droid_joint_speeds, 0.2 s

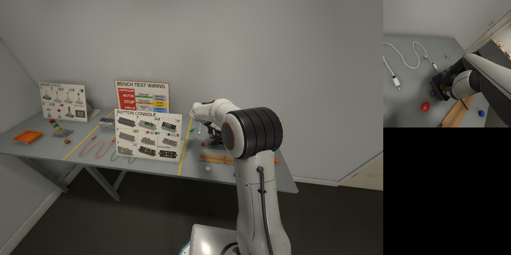R joints -22 29 94 -64 70 87, 680 104 934, 1 0 -100, 49 -87 1, 0, tips 11 51 177, 33 80 179, 10 63 98, -14 59 88, -31 58 79. Torso joints 504. Base. Head 8 41. Camera 25 169 1578, 75 11 -66, 14 -99 0

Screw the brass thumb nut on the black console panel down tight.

[0.00, 0.00, 0.00, 0.00, 0.00, 0.00, 1.00, 0.018, -0.004, 0.000, -0.020, 0.008, -0.004, 0.000, 0.000, 0.000, 0.000, 0.000, 0.000, 0.000, 0.000, 0.000, 0.000, 0.000, 0.000, 0.00, 0.00, 0.00]
